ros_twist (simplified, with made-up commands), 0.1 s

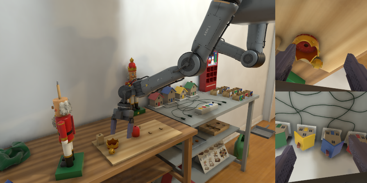R 397 -299 308, 27 -8 -96, -4 99 -9, 94. L 467 438 73, -6 33 -94, -98 -18 0, 86. Base. Camera -140 1022 520, 62 -74 -27, -78 -63 -5

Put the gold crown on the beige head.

right_twist: {linear: {x: 0.000, y: 0.000, z: 0.000}, angular: {x: 0.00, y: 0.00, z: 0.00}}
right_gripper: {position: 0.094}
left_twist: {linear: {x: 0.061, y: 0.043, z: 0.021}, angular: {x: -0.01, y: -0.08, z: -0.56}}
left_gripper: {position: 0.069}
cmd_vel: {linear: {x: 0.000, y: 0.000}, angular: {z: 0.00}}
